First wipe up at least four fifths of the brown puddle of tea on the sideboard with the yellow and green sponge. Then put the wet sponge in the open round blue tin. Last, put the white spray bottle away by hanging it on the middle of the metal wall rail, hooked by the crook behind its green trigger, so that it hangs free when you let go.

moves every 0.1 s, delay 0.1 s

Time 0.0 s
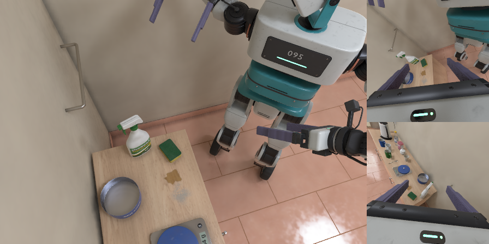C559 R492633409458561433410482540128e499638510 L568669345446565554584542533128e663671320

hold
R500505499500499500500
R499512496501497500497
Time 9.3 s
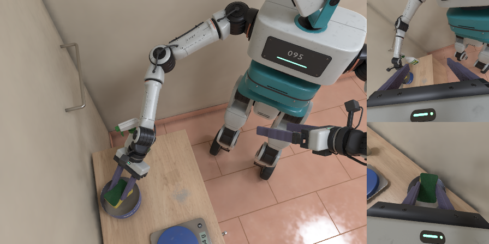C559 R437748318457573447423500564050e481676424 L568669345446565554584542533128e663671320

hold
hold
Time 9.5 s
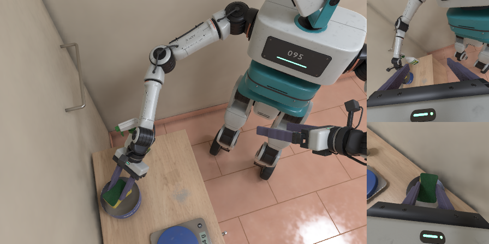C559 R436747318456573448423500564050e482676423 L568669345446565554584542533128e663671320

R499507499499503500500
R498514498499507500500
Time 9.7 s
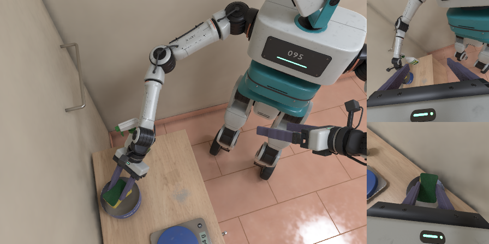C559 R436748318456573448424500565050e482676423 L568669345446565554584542533128e663671320

R497522498499510501500e511508482
R496526498499511501500e516513480
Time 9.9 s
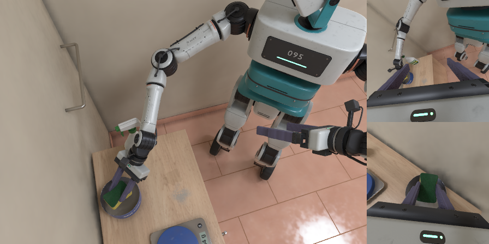C559 R436752317453573450428501569050e483678421 L568669346446565554584542533128e663671320

R498527498500507501500e517516482
R500528500500503501500e515514487
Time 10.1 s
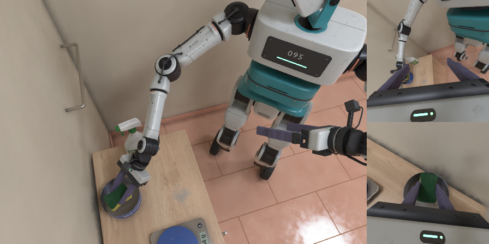C559 R435758317448572454434501575050e487681417 L568669345446565554584542533128e663671320

R499523500
R500517501500501500526
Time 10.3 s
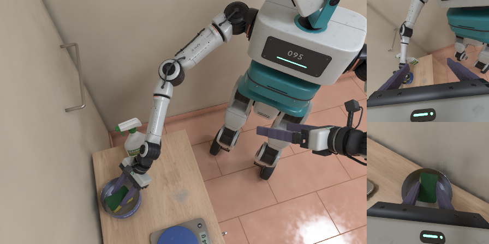C559 R435764317447572454435500576050e490684414 L568669345446565554584542533128e663671320

R500509500
hold
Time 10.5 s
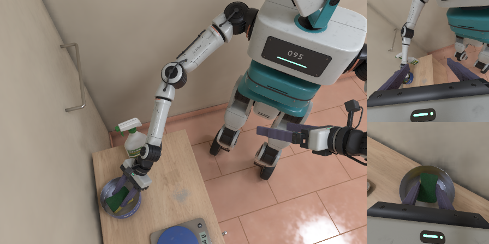C559 R435766317447572455435500576050e492686412 L568669345446565554584542533128e663671320

hold
hold
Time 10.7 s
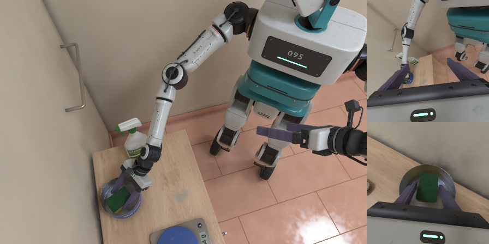C559 R435767317447572455435500576076e493686411 L568669345446565554584542533128e663671320

hold
hold
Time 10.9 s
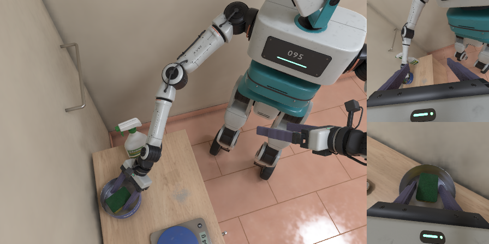C559 R435767317447572455435500576076e493686411 L568669345446565554584542533128e663671320

hold
R503492503
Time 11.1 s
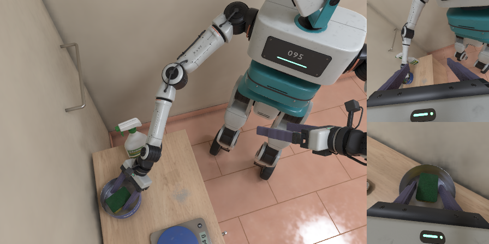C559 R435767317447572455435500576076e493686411 L568669345446565554584542533128e663671320

R506484506
R510473510
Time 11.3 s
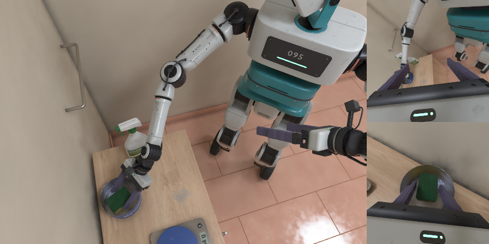C559 R436765318447572455435500576076e491686413 L568669345446565554584542533128e663671320

R514464512
R515456514
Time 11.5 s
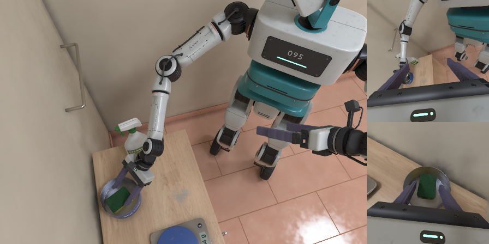C559 R438758320447572455435500576076e487683418 L568669345446565554584542533128e663671320

R515454516501501499500
R512452518502501498500
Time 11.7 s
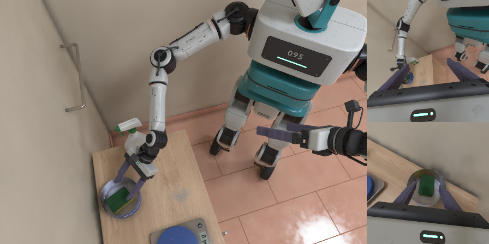C559 R442748323447572455435500576076e482679424 L568669345446565554584542533128e663671320

R510451518502502497497
R509451519502503497500e489476518
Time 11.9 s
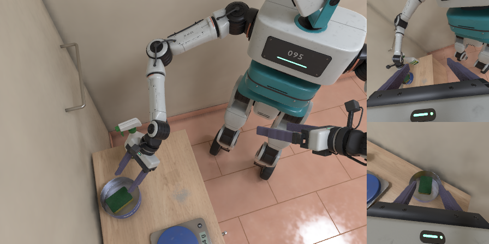C559 R444738328447573456436500577076e479674429 L568669345446565554584542533128e663671320

R510453521502503497500e491477516
R510454524502503497500e492478518
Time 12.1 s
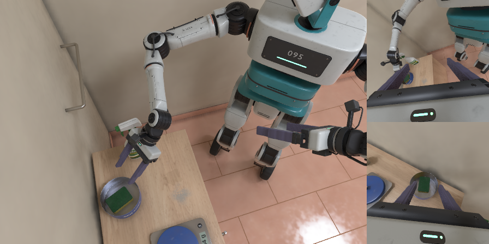C559 R447727332448574458438501578073e476669434 L568669345446565554584542533128e663671320

R510456527502503497496
R509460532503504496500
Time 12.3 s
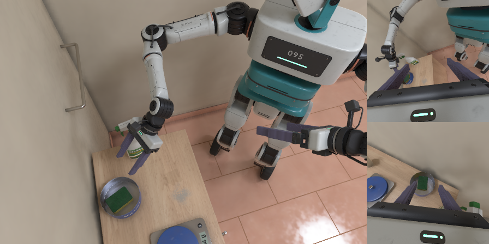C559 R449717337448576460439501580069e474664438 L568669346446565554584542533128e663671321

R509463537504505495500
R508470543504506495500
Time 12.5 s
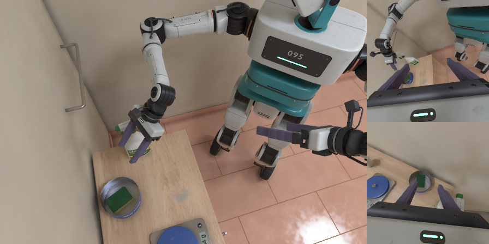C559 R451710343449577462441501581069e473660443 L568669345446565554584542533128e663671320

R507479547504506494496
R506489550505506494500
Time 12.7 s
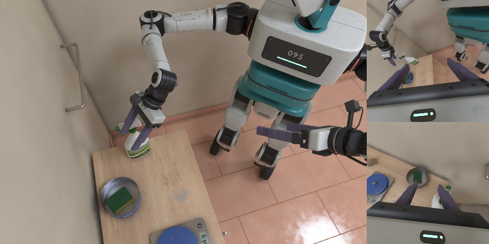C559 R453702355451581467446501584065e472657449 L569669345446565554584542533128e663671320

R505497549505506494500
R504501539504505495500
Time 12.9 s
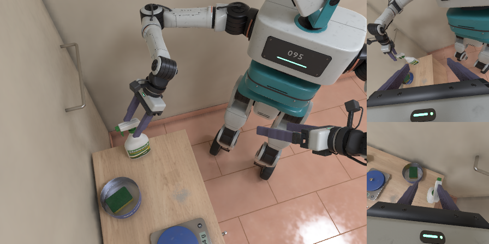C559 R454700366453584472449501586065e472656456 L568669346446565554584542533128e663671320

R503503527503504496500
R501502514
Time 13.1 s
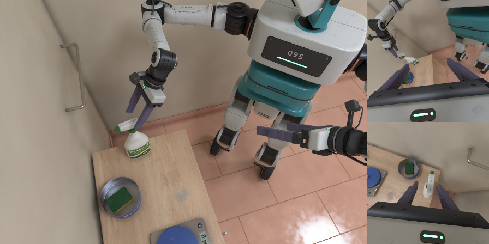C559 R455700374455586475452500588065e473655462 L568669346446565554584542533128e663671320

hold
hold
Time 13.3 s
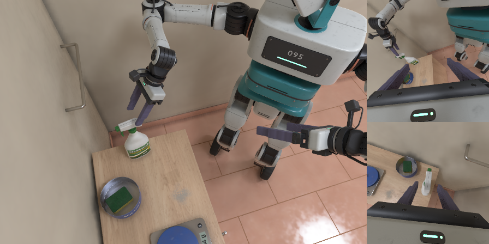C559 R455701376455586476453500588065e473655465 L568669346446565554584542533128e663671320

hold
hold
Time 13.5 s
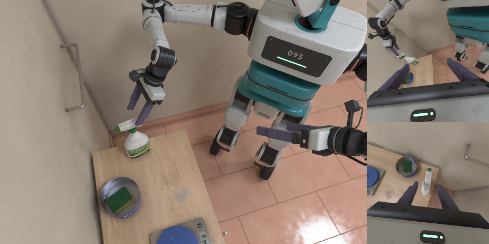C559 R455701376456586476453500588065e473655465 L568669345446565554584542533128e663671320

R498507499500500500497
R495514497500500500493
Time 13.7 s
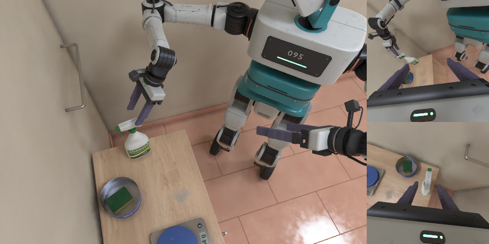C559 R455701376456586477453500588065e473655465 L568669346446565554584542533128e663671320

R493520496
R492522496500500500491
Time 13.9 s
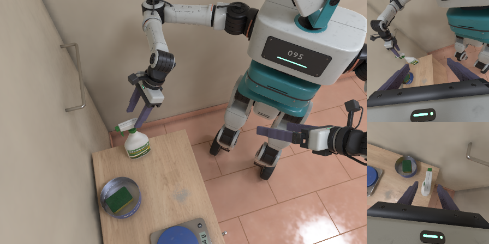C559 R454704375456586477453500589065e473656465 L568669346446565554584542533128e663671320

R493520496
R494516497500500500500
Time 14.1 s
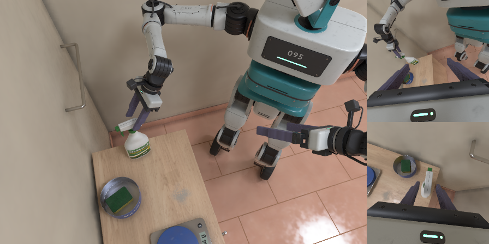C559 R452710374456587477453500589056e473657464 L568669345446565554584542533128e663671320

R497508498
hold
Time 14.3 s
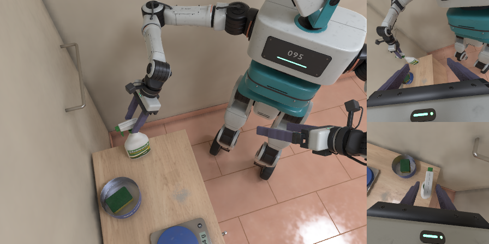C559 R451713373456587477454500589056e473658464 L568669345446565554584542533128e663671320

R500500500
R500500500500500500460
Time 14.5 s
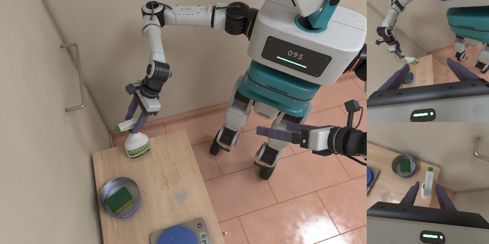C559 R451713373456587477454500589056e473658464 L568669345446565554584542533128e663671320

R500500500500500500460
R500500500500500500460
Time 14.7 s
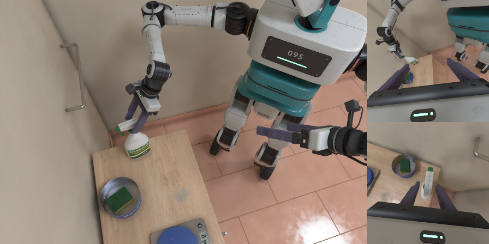C559 R451713373456587477454500589056e473658464 L568669345446565554584542533128e663671320

R500500500500500500460
R500500500500500500473
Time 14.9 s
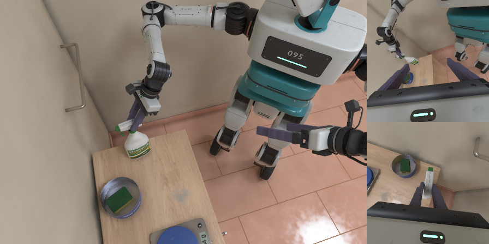C559 R451713373456587477454500589026e473658464 L568669345446565554584542533128e663671320

hold
R500499500
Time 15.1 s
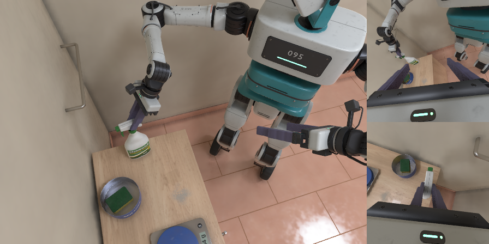C559 R451713373456587477453500589024e473658464 L568669345446565554584542533128e663671320

R500494500
R500487500
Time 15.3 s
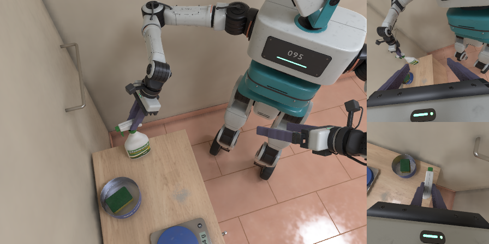C559 R451713373456587477453500589024e473658464 L568669345446565554584542533128e663671320

R499481499e499492499
R500481499
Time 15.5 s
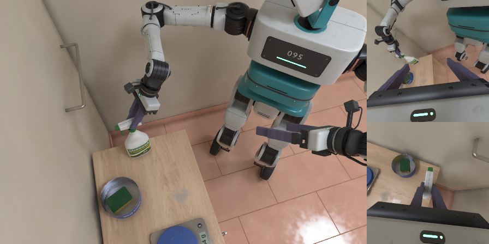C559 R451711374457587478454499589024e473658463 L568669345446565554584542533128e663671320

R501486500
R501492500
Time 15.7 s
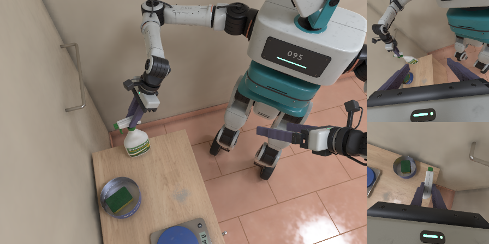C559 R451707373456587477453500589024e473656463 L568669345446565554584542533128e663672320

hold
hold
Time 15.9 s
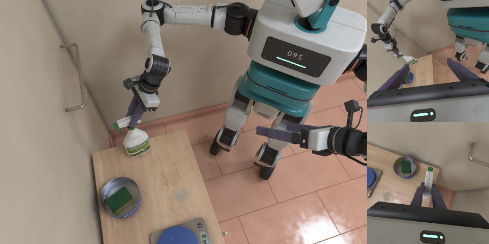C559 R451707373456587477454500589024e473656463 L568669345446565554584542533128e663672320

hold
hold
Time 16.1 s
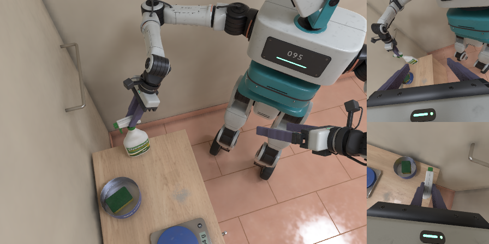C559 R451707373456587477453500589024e473656463 L568669345446565554584542533128e663672320

R497496506
R493494513500501501500
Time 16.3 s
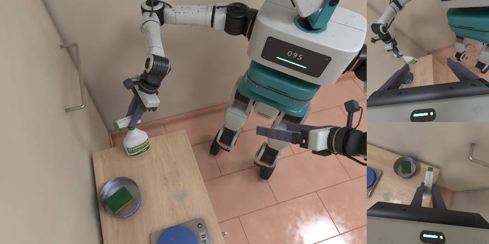C559 R451707373456587477453500588024e473656463 L568669345446565554584542533128e663672320

R487492523500502501500
R482490530499503501500
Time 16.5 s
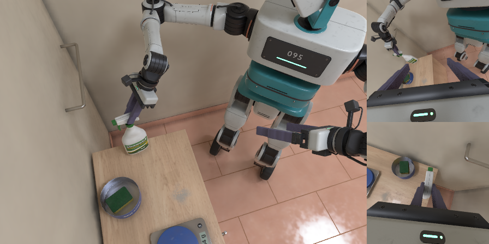C559 R449706376456587477454500589024e473656466 L568669345446565554584542533128e663672320

R478488537499504501500
R476487540500504502500
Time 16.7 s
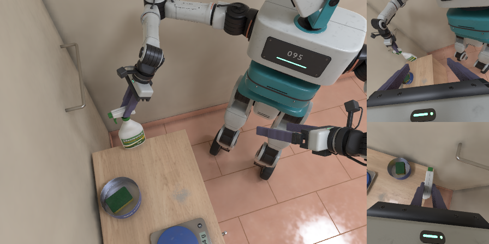C559 R444704384455587478457501590024e474655472 L568669345446565554584542533128e663672320

R475487541500503502500
R475487541500503502500
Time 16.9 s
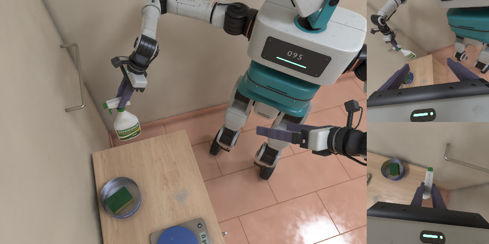C559 R438702393454586479459500591024e477654480 L568669345446565554584542533128e663672320

R475487542500504501500
R475487541500504501500
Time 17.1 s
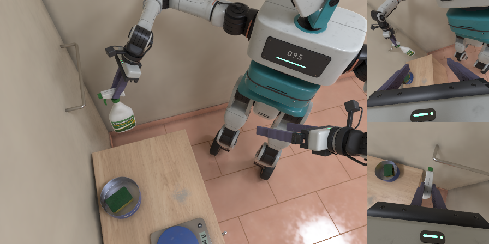C559 R433699403453586480461500592024e480653487 L568669345446565554584542533128e663672320

R474486540499504502500
R475487541500504502500
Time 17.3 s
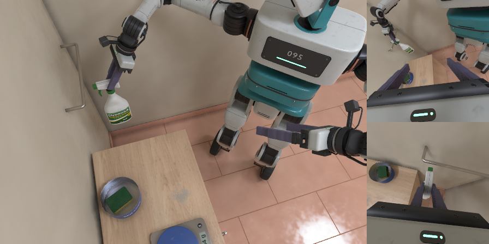C559 R427697412452586481464500593024e483653493 L568669345446565554584542533128e663672320

R475487541500504502500
R476487540500504502500
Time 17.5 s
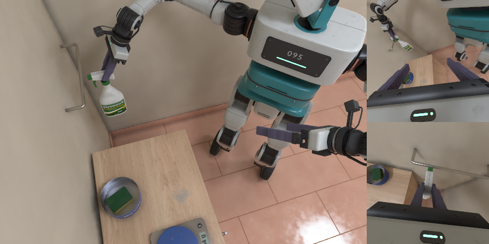C559 R421695421451586483467500594024e486652498 L568669346446565554584542533128e663672320

R477487537500503502500e510502514
R481489533500503501500
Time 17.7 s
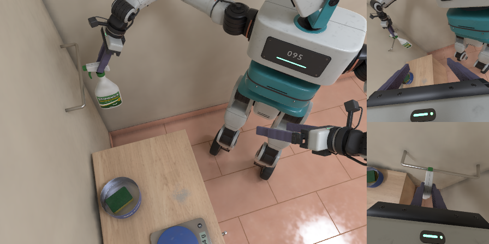C559 R416692430450585484469500595024e489651502 L568669345446565554584542533128e663672320

R486491524
R491493515499501502500
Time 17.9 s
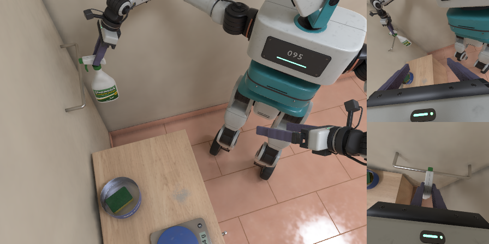C559 R412691437450585485471500596024e490652504 L568669346446565554584542533128e663671320

R496495507499501502500
hold
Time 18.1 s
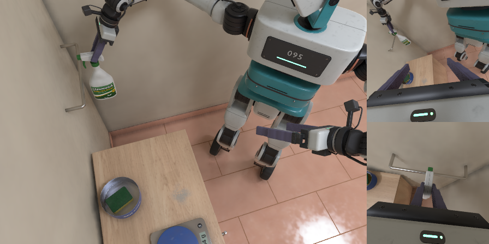C559 R410690439449584485471500596024e492652505 L568669345446565554584542533128e663671320

hold
R501496499
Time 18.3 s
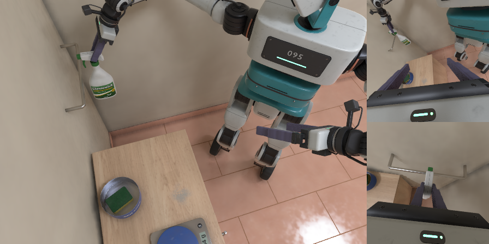C559 R410690440449585485472500596024e492652505 L568669346446565554584542533128e663671320

R500496499
R495498498
